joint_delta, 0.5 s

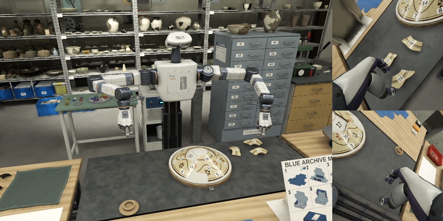R joints 90 80 -88 116 81 -78 37, 452 -370 213, -35 -1 -94, 94 0 -35, 49, tips 15 15 124, 24 79 125, 6 79 125, -10 40 66, -22 39 59. L joints 51 85 -65 100 89 -58 -5, 448 468 109, -30 5 -95, -90 31 30, 53, tips 15 -13 124, 24 -81 125, 6 -81 125, -10 -40 66, -22 -39 60. Torso joints 770. Base. Camera 1644 -368 849, -90 16 -40, 19 98 -2

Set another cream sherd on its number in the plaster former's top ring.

R500501500501500500500499t500500500i500500500m500500500r500500499l500500499 L442473464495421585597503t500502500i500499500m500498500r500500499l500500500 B500500500
